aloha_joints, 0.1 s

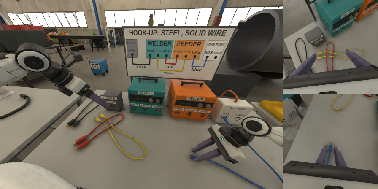R joints 86 41 -104 90 116 -62 -73, 452 -108 33, -18 46 -87, 93 36 0, 29. L joints 98 100 -75 129 93 -82 22, 389 399 237, 47 -7 -88, -15 -99 0, 128. Torso joints 361. Base. Head 26 35. Camera 150 38 528, 74 36 -57, 43 -90 0
[1.706, 1.744, -1.308, 2.257, 1.624, -1.427, 0.380, 1.00, 1.500, 0.717, -1.809, 1.563, 2.030, -1.089, -1.279, 0.23, 0.361, 0.000, 0.000, 0.000, 0.446, 0.603]

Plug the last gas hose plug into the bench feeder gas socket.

[1.707, 1.742, -1.305, 2.257, 1.626, -1.430, 0.381, 1.00, 1.483, 0.713, -1.825, 1.552, 2.030, -1.062, -1.299, 0.23, 0.360, 0.000, 0.000, 0.000, 0.446, 0.603]
